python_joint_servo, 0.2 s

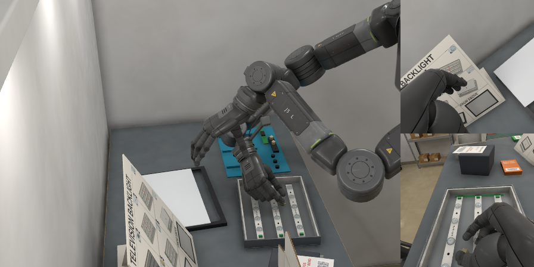R joints 54 28 -80 62 122 -69 -45, 382 -69 835, -65 18 -74, 28 96 -1, 8, tips 15 30 125, 15 64 126, 7 43 74, -10 40 66, -22 39 60. L joints 58 15 -47 94 26 -97 47, 553 64 1053, 0 0 -100, -100 0 0, 96, tips 15 12 123, 21 -106 124, 4 -106 125, -13 -107 122, -28 -104 102. Torso joints 383. Base. Camera 685 1439 1827, -5 -89 -46, -99 9 -5
right.servo_j([0.939, 0.486, -1.404, 1.085, 2.134, -1.203, -0.779])
right.gripper.move(0.008)
right.move_thumb(0.015, 0.030, 0.125)
right.move_index(0.015, 0.064, 0.126)
right.move_middle(0.007, 0.043, 0.074)
right.move_ring(-0.010, 0.040, 0.066)
right.move_little(-0.022, 0.039, 0.060)
left.servo_j([1.012, 0.264, -0.825, 1.638, 0.445, -1.696, 0.819])
left.gripper.move(0.096)
left.move_thumb(0.015, 0.012, 0.123)
left.move_index(0.021, -0.106, 0.124)
left.move_middle(0.004, -0.106, 0.125)
left.move_ring(-0.013, -0.107, 0.122)
left.move_little(-0.028, -0.104, 0.102)
torso.move(0.383)
base.move(0.000, 0.000, 0.000)

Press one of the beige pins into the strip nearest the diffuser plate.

right.servo_j([0.940, 0.471, -1.418, 1.065, 2.110, -1.199, -0.777])
right.move_index(0.015, 0.064, 0.125)
right.move_middle(0.007, 0.043, 0.073)
right.move_little(-0.021, 0.039, 0.060)
